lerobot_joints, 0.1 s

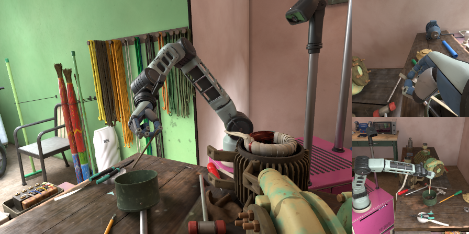R joints -164 -33 -109 100 4 19 19, 737 425 236, -41 62 -67, 84 54 -2, 0, tips 14 29 90, 16 45 92, 6 37 55, -8 35 49, -18 34 45. Camera 780 979 419, -18 -95 -24, -98 20 -7
{"j1.pos": -163.7, "j2.pos": -33.1, "j3.pos": -108.6, "j4.pos": 100.1, "j5.pos": 4.4, "j6.pos": 19.0, "j7.pos": 18.6, "grip.pos": 0, "thumb_x.pos": 14.5, "thumb_y.pos": 28.8, "thumb_z.pos": 90.3, "index_x.pos": 15.7, "index_y.pos": 44.8, "index_z.pos": 91.8, "middle_x.pos": 5.5, "middle_y.pos": 36.8, "middle_z.pos": 55.3, "ring_x.pos": -8.1, "ring_y.pos": 35.3, "ring_z.pos": 49.2, "little_x.pos": -18.2, "little_y.pos": 34.0, "little_z.pos": 44.8}

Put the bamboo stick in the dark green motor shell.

{"j1.pos": -163.6, "j2.pos": -34.8, "j3.pos": -106.6, "j4.pos": 100.1, "j5.pos": -6.9, "j6.pos": 17.5, "j7.pos": 31.1, "grip.pos": 0, "thumb_x.pos": 14.9, "thumb_y.pos": 33.6, "thumb_z.pos": 87.8, "index_x.pos": 16.4, "index_y.pos": 40.9, "index_z.pos": 89.5, "middle_x.pos": 5.5, "middle_y.pos": 36.8, "middle_z.pos": 55.7, "ring_x.pos": -8.2, "ring_y.pos": 34.6, "ring_z.pos": 49.8, "little_x.pos": -18.0, "little_y.pos": 34.0, "little_z.pos": 44.8}
